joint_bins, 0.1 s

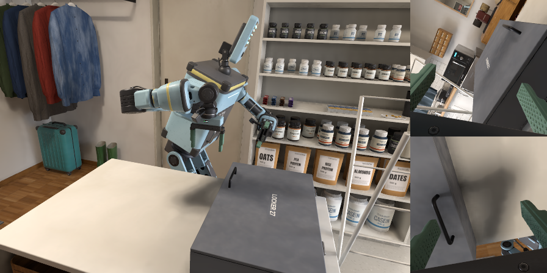R joints 99 118 -60 131 -74 100 99, 227 -505 1072, 0 -2 -100, -99 -13 0, 100. L joints 66 30 -73 122 -119 12 -86, 357 -109 1009, 11 -99 1, -24 -3 -97, 102. Torso joints 441. Base. Camera 610 -1385 1467, -38 86 -35, 91 42 4

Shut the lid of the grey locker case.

129 135 127 126 129 129 120 244 129 130 128 129 129 128 128 247 128 128 128 128
